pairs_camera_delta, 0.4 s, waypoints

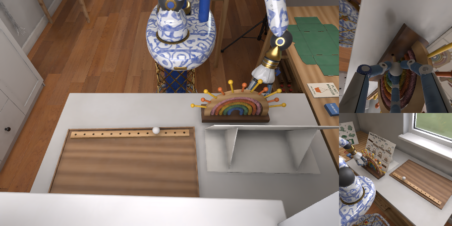R 355 -65 962, -22 81 55, 4 57 -82, 25, tips 0 -19 146, 18 11 146, -19 11 146. Base. Camera 836, -4 -59 -81

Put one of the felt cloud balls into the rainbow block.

position x=-5 y=+6 z=+6 grip=-15 thumb thumb_x=+0 thumb_y=+10 thumb_z=-5 index index_x=-14 index_y=-6 index_z=-6 middle middle_x=+13 middle_y=-7 middle_z=-7 | base forward=+0 left=+0 turn_left=+0.0
